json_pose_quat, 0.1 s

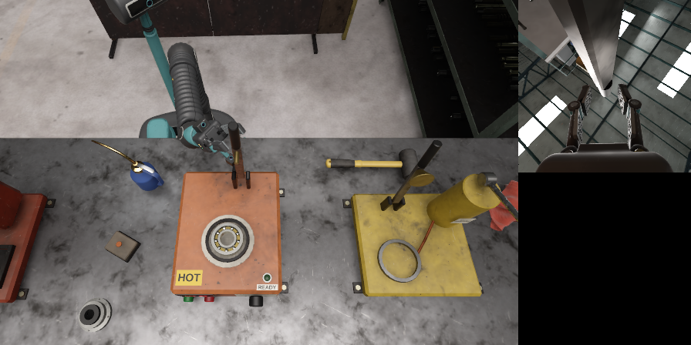R 198 -536 409, 46 -54 70, 74 67 4, 45. Camera 208 -902 994, 6 42 -91, 99 -16 0
{"arm": {"position": [0.198, -0.536, 0.409], "rotation": [0.847, 0.172, 0.347, -0.365], "gripper": 0.045}}

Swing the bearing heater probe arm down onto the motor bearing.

{"arm": {"position": [0.207, -0.544, 0.413], "rotation": [0.848, 0.166, 0.345, -0.367]}}
